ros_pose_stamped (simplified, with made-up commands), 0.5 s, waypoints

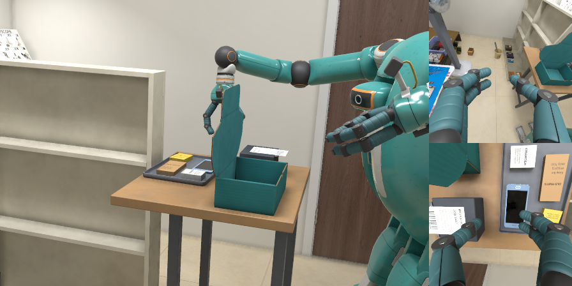R 536 -233 132, -3 17 -98, 99 -15 -6, 65, tips 0 -42 145, 12 40 146, -12 40 146. L 323 529 291, 81 -32 -50, -28 -95 15, 32, tips 0 25 146, 12 -24 147, -12 -24 147. Base. Camera 486 1292 447, 5 -97 -23, -100 -6 5
right_pose: {position: {x: 0.5359, y: -0.2332, z: 0.1319}, orientation: {x: -0.757, y: -0.648, z: -0.044, w: 0.077}}
right_gripper: {position: 0.0652}
right_thumb: {thumb_x: 0.0000, thumb_y: -0.0420, thumb_z: 0.1454}
right_index: {index_x: 0.0115, index_y: 0.0403, index_z: 0.1463}
right_middle: {middle_x: -0.0115, middle_y: 0.0403, middle_z: 0.1463}
left_pose: {position: {x: 0.3229, y: 0.5288, z: 0.2908}, orientation: {x: 0.862, y: -0.087, z: 0.481, w: 0.134}}
left_gripper: {position: 0.0316}
left_thumb: {thumb_x: 0.0000, thumb_y: 0.0247, thumb_z: 0.1459}
left_index: {index_x: 0.0115, index_y: -0.0240, index_z: 0.1468}
left_middle: {middle_x: -0.0115, middle_y: -0.0240, middle_z: 0.1468}
base: {forward: 0.0000, left: 0.0000, turn_left: 0.000}

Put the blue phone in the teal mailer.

right_pose: {position: {x: 0.5755, y: -0.2367, z: 0.1125}, orientation: {x: -0.789, y: -0.614, z: -0.004, w: 0.001}}
right_gripper: {position: 0.0653}
right_thumb: {thumb_x: 0.0000, thumb_y: -0.0417, thumb_z: 0.1454}
right_index: {index_x: 0.0115, index_y: 0.0411, index_z: 0.1461}
right_middle: {middle_x: -0.0115, middle_y: 0.0411, middle_z: 0.1461}
left_pose: {position: {x: 0.3228, y: 0.5288, z: 0.2910}, orientation: {x: 0.862, y: -0.087, z: 0.481, w: 0.135}}
left_gripper: {position: 0.0319}
left_thumb: {thumb_x: 0.0000, thumb_y: 0.0247, thumb_z: 0.1460}
left_index: {index_x: 0.0115, index_y: -0.0235, index_z: 0.1470}
left_middle: {middle_x: -0.0115, middle_y: -0.0235, middle_z: 0.1470}
